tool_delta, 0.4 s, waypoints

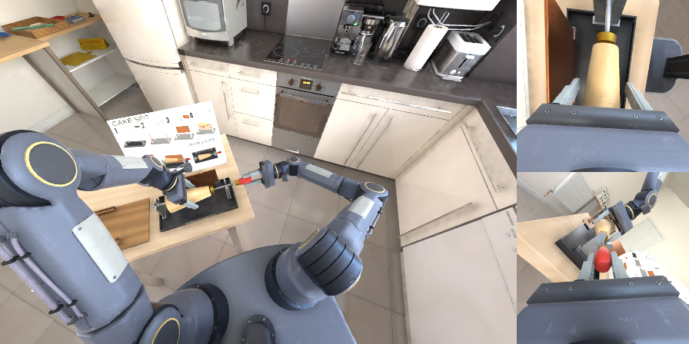R -52 634 416, -94 0 -33, -16 -88 44, 29. L -261 636 340, 32 94 10, 33 -1 -94, 85. Base. Camera 1475, 0 81 59, 100 0 0

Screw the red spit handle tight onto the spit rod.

R500500501500500500494 L500500499500501500452 B500500500
